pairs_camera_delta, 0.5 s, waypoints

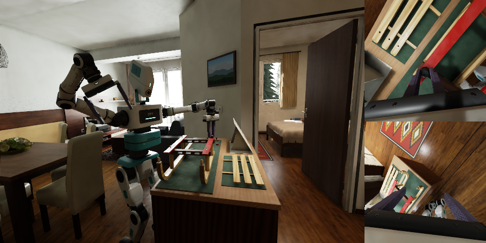R -299 -32 760, 45 87 22, -87 48 -12, 128. L 232 113 1323, 5 99 14, -86 11 -50, 30. Base. Camera 504, -5 -99 -14

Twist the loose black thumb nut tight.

R: position x=+0 y=+0 z=+0 | L: position x=+0 y=-2 z=+0 rotation rx=+0.2 ry=+0.0 rz=-0.2 grip=+11 | base forward=+0 left=+0 turn_left=+0.0
